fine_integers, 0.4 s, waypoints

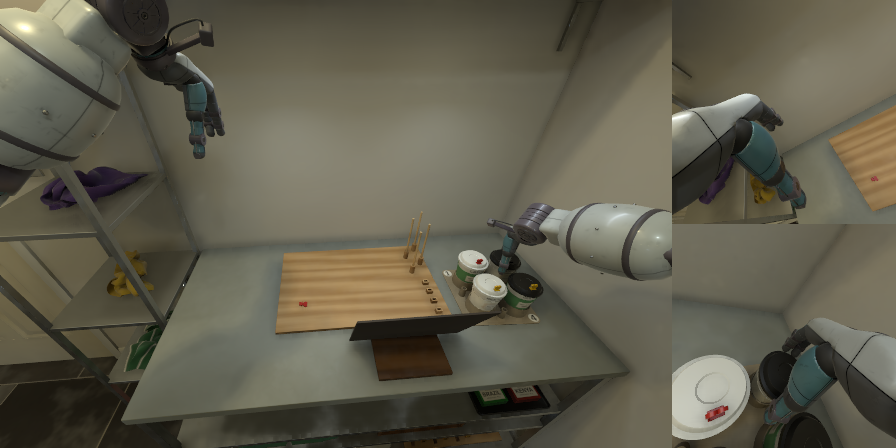R 734 -667 121, -1 -2 -100, 73 -69 0, 107, tips 21 -6 154, 34 122 154, 9 122 154. L 743 196 561, 0 0 -100, -100 0 0, 119, tips 22 14 152, 30 -130 154, 6 -130 154. Base. Camera 139 -11 747, 81 -10 -58, -12 -99 0
73415,-66689,12078,28735,12382,-267,10715,2138,-559,15353,3365,12193,15444,900,12199,15445,74342,19593,56100,-22202,22210,61,11900,2154,1362,15192,2991,-12959,15360,582,-13010,15448,0,0,0

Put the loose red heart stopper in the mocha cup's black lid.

73388,-66650,19855,28747,12382,-261,10724,2147,-553,15353,3372,12193,15443,894,12224,15444,74287,19605,56131,-22199,22206,52,11900,2154,1362,15192,2991,-12958,15360,582,-13010,15448,11,-5,0
